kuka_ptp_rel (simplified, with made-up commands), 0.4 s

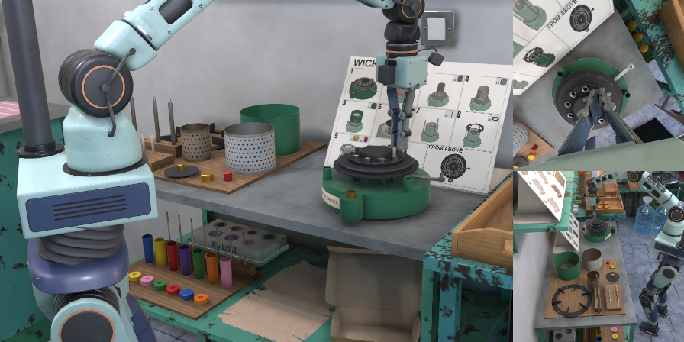R joints -10 50 -9 67 8 64 -14, 647 58 1003, -1 0 -100, 26 -97 0, 5. Torso joints 427. Base. Camera -43 -1182 1408, 27 91 -31, 95 -30 -5

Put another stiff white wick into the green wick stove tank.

PTP_REL {A1 -0.02, A2 -0.53, A3 0.04, A4 0.36, A5 -0.12, A6 0.02, A7 -0.17}
GRIP(16.4)
